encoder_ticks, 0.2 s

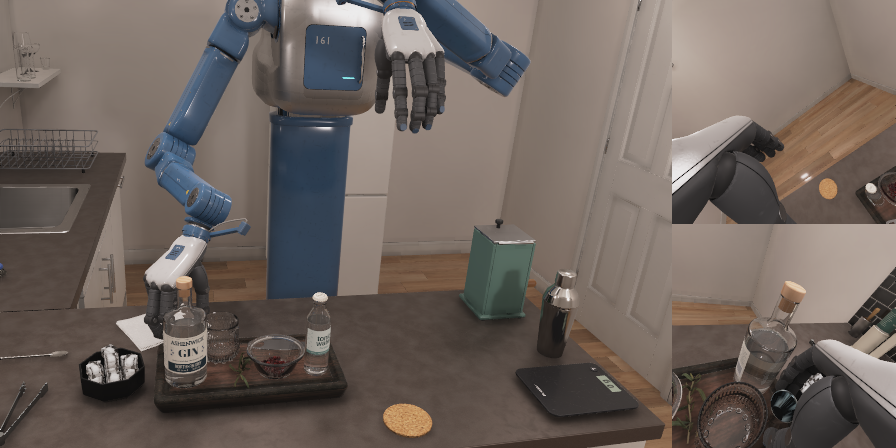R joints 14 29 -17 89 1 -71 72, 764 -436 104, 13 11 -98, 65 -76 0, 56, tips 21 27 177, 34 105 178, 9 105 178, -14 57 94, -31 55 84. L joints 79 14 -61 89 43 -99 58, 833 -36 595, 0 0 -100, -100 0 0, 136, tips 21 15 175, 30 -149 177, 6 -149 178, -18 -150 173, -40 -147 146. Torso joints 746. Camera 1937 -421 797, -91 24 -35, 23 97 7
2211,2379,1851,3062,2057,1237,2866,56,21,27,177,34,105,178,9,105,178,-14,57,94,-31,55,84,2947,2212,1359,3059,2535,924,2709,136,21,15,175,30,-149,177,6,-149,178,-18,-150,173,-40,-147,146,746

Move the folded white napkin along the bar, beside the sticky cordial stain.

2208,2390,1863,3100,2070,1205,2855,56,21,27,177,34,105,178,9,105,178,-14,57,94,-30,56,84,2947,2212,1359,3060,2535,923,2709,136,21,15,175,30,-149,177,6,-149,178,-18,-150,173,-40,-147,146,746
